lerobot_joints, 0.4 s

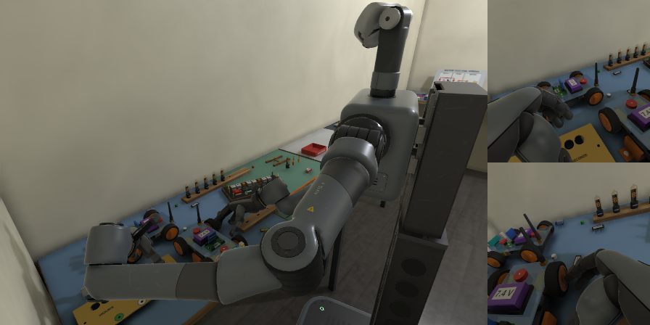R joints 15 7 -67 95 -24 -53 127, 450 203 38, 16 79 -59, 93 -32 -17, 67, tips 17 5 123, 27 89 125, 6 89 124, -13 40 67. L joints 3 72 -6 66 -60 69 138, 500 466 125, -14 -43 -89, -95 31 0, 68, tips 17 -4 124, 27 -89 124, 6 -88 124, -13 -40 66. Torso joints 680. Base. Camera 5 802 632, 47 -78 -42, -87 -50 -4
{"right_j1.pos": 15.3, "right_j2.pos": 7.4, "right_j3.pos": -67.3, "right_j4.pos": 95.0, "right_j5.pos": -23.8, "right_j6.pos": -53.4, "right_j7.pos": 126.9, "right_grip.pos": 70, "right_thumb_x.pos": 16.8, "right_thumb_y.pos": 4.9, "right_thumb_z.pos": 123.5, "right_index_x.pos": 27.4, "right_index_y.pos": 89.0, "right_index_z.pos": 124.6, "right_middle_x.pos": 5.6, "right_middle_y.pos": 88.5, "right_middle_z.pos": 124.4, "right_ring_x.pos": -13.1, "right_ring_y.pos": 40.2, "right_ring_z.pos": 66.7, "left_j1.pos": 2.9, "left_j2.pos": 71.9, "left_j3.pos": -6.2, "left_j4.pos": 66.1, "left_j5.pos": -60.2, "left_j6.pos": 68.8, "left_j7.pos": 138.1, "left_grip.pos": 71, "left_thumb_x.pos": 17.2, "left_thumb_y.pos": -4.0, "left_thumb_z.pos": 123.8, "left_index_x.pos": 27.4, "left_index_y.pos": -88.9, "left_index_z.pos": 124.2, "left_middle_x.pos": 5.6, "left_middle_y.pos": -88.4, "left_middle_z.pos": 124.2, "left_ring_x.pos": -13.1, "left_ring_y.pos": -40.1, "left_ring_z.pos": 66.3, "t1.pos": 679.6, "forward.pos": 0.0, "left.pos": 0.0, "turn_left.pos": 0.0}

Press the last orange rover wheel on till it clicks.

{"right_j1.pos": 15.0, "right_j2.pos": 10.8, "right_j3.pos": -66.9, "right_j4.pos": 98.8, "right_j5.pos": -20.4, "right_j6.pos": -51.6, "right_j7.pos": 124.0, "right_grip.pos": 71, "right_thumb_x.pos": 17.1, "right_thumb_y.pos": 4.6, "right_thumb_z.pos": 123.5, "right_index_x.pos": 27.3, "right_index_y.pos": 89.8, "right_index_z.pos": 125.1, "right_middle_x.pos": 5.6, "right_middle_y.pos": 88.7, "right_middle_z.pos": 124.4, "right_ring_x.pos": -13.1, "right_ring_y.pos": 40.7, "right_ring_z.pos": 66.7, "left_j1.pos": 2.7, "left_j2.pos": 72.0, "left_j3.pos": -6.1, "left_j4.pos": 66.3, "left_j5.pos": -60.1, "left_j6.pos": 68.7, "left_j7.pos": 138.2, "left_grip.pos": 71, "left_thumb_x.pos": 17.5, "left_thumb_y.pos": -4.4, "left_thumb_z.pos": 123.7, "left_index_x.pos": 27.4, "left_index_y.pos": -89.2, "left_index_z.pos": 124.1, "left_middle_x.pos": 5.6, "left_middle_y.pos": -88.6, "left_middle_z.pos": 124.2, "left_ring_x.pos": -13.3, "left_ring_y.pos": -40.1, "left_ring_z.pos": 66.0, "t1.pos": 679.5, "forward.pos": 0.2, "left.pos": 0.0, "turn_left.pos": 0.3}
